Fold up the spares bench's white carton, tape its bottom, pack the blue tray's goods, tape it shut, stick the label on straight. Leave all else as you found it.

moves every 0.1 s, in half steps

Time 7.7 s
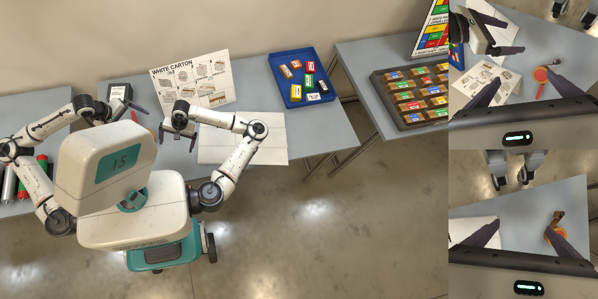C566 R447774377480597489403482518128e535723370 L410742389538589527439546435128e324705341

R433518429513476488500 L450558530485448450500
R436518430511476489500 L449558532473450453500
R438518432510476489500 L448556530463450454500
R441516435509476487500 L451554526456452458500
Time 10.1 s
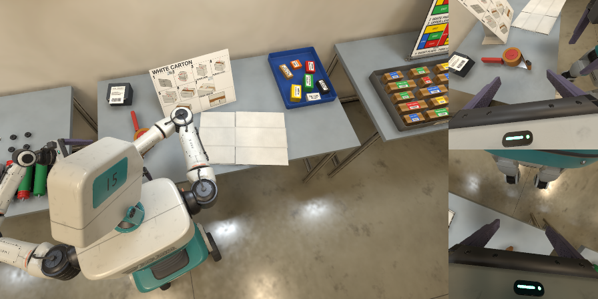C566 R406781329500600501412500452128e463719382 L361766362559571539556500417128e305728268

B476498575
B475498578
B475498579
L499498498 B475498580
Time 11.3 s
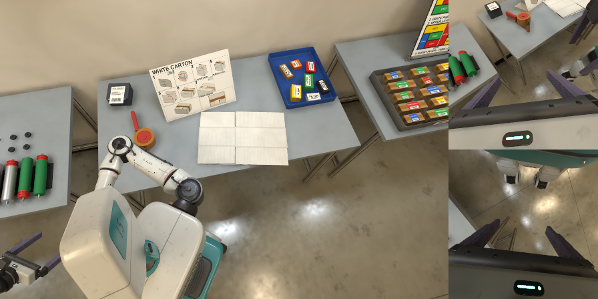C566 R398781274499600500462500408128e409719350 L343766271521571567595500470128e359728161

L501500502 B486499544
B488500536
L501500502 B491500528
B494500519
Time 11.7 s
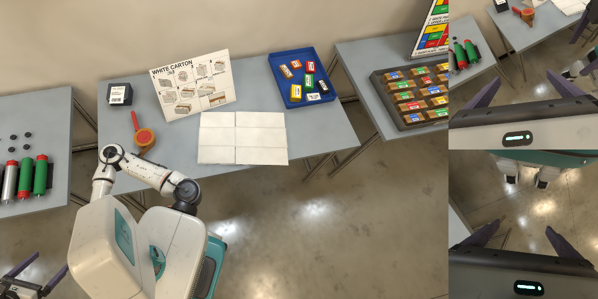C566 R401781266499600500471500404128e403719341 L345765257514571569598500480128e374728148

B497500511
R501500502 L499500504 B498500503
R501500502 B495500500
B490500499
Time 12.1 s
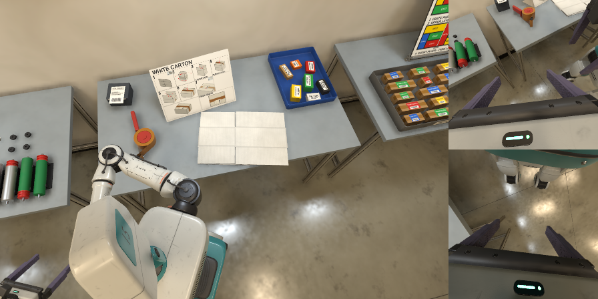C566 R402781265499600500472500404128e403719340 L347766256514571569598500481128e378728146

B484500500
B477500500
L502500499 B471500500
B467500500
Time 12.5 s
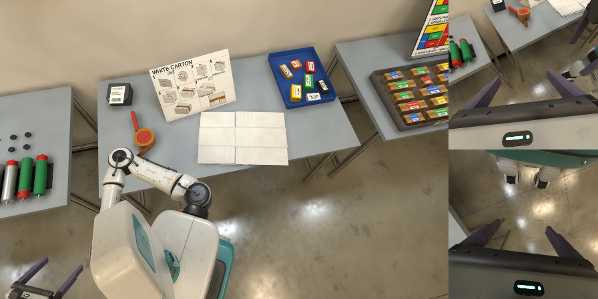C566 R412781262499600500472500404128e412719337 L357766253514571569598500481128e387728144

B462500500
B457500500
B452500500
B448500500
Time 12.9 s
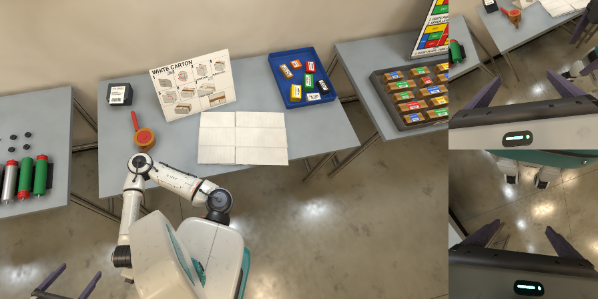C566 R432781257499600500472500404128e430719332 L376766247514571569598500481128e405728139

B444500500
B441500499
B438500499
B435500500
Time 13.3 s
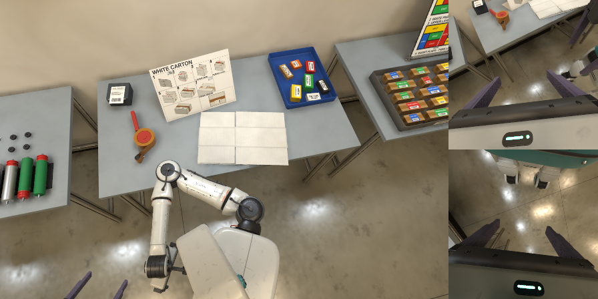C566 R454781250499600500472500404128e456719325 L399766241514571569598500481128e430728132

B433500500
B431500500
B429500500
B428500499
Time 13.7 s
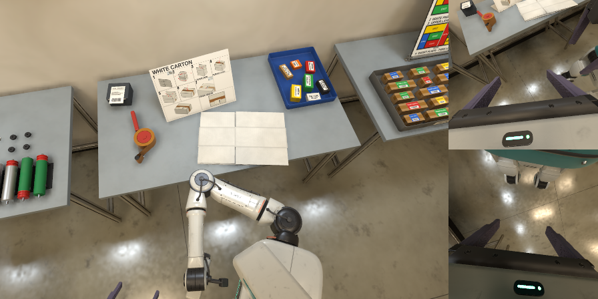C566 R487781241499600500472500404128e485719317 L432766232514571569598500481128e459728123

B428500499
B428500500
B428500500
B429500500
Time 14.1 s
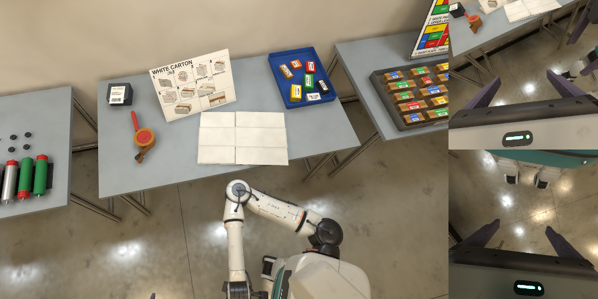C566 R518781232499600500472500404128e516719308 L463766223514571569598500480128e490728114

B431500499
B433500499
B435500500
B437500500
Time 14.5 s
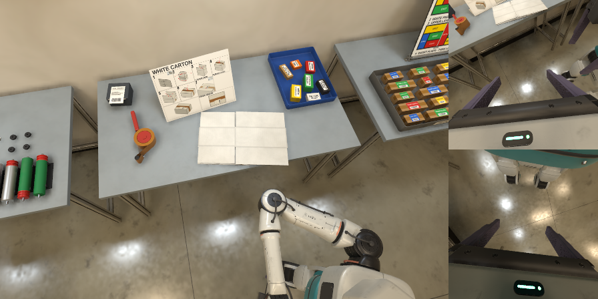C566 R547781224499600500472500404128e545719300 L492766215514571569598500480128e519728106

B440500500
B444500500
B448500500
B453500499
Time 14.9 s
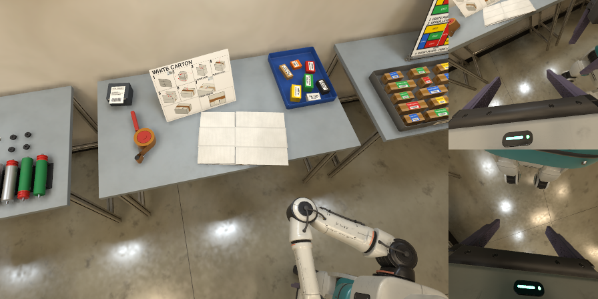C566 R570781217499600500472500404128e570719292 L515766208514571569598500480128e543728099

B457500499
B462500500
B467500500
B472500500
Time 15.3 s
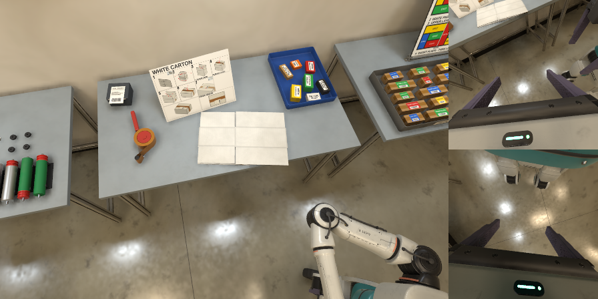C566 R586781212499600500472500404128e586719288 L531766203514571569598500480128e560728094

B477500500
B483500500
B489500500
hold
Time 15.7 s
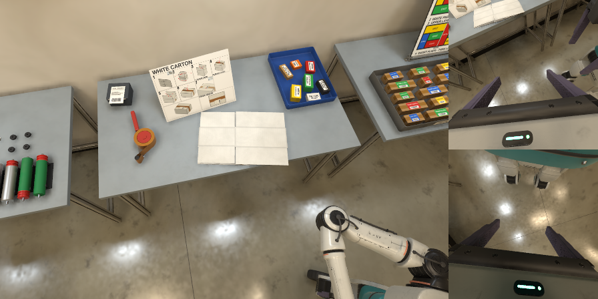C566 R593781211499600500472500404128e594719285 L537765202514571569598500480128e567728092

B501500497
B507500491
B514500483
B520500474
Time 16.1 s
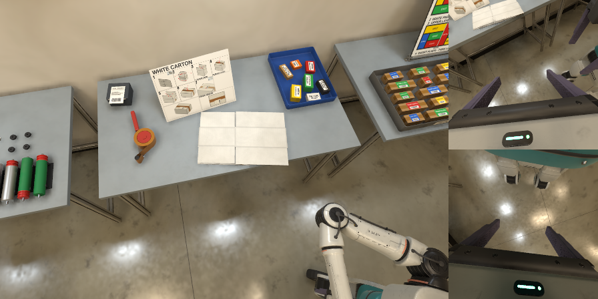C566 R589781214499600500468500405128e594719288 L534765207516571569597500477128e562728095

L497502503500502500500 B526499466
B532499459
B538498452
B543498446
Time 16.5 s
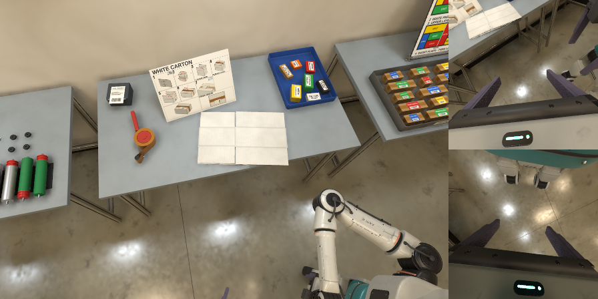C566 R579781229499600500456500410128e593719300 L523766230526571566593500463128e538728113

B547497440
R501500502 L501500502 B551497435
B555496430
B558496426
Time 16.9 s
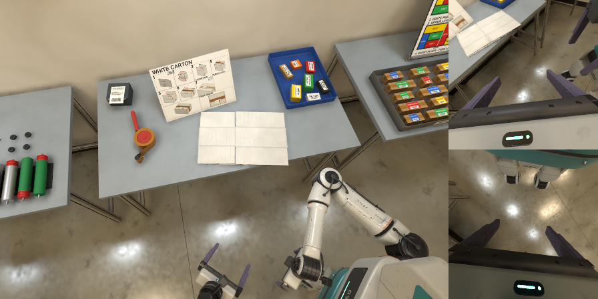C566 R567781254499600501438500421128e596719320 L512766266539571559583500444128e504728148

B560496423
B561496421
B562495420
B563495419
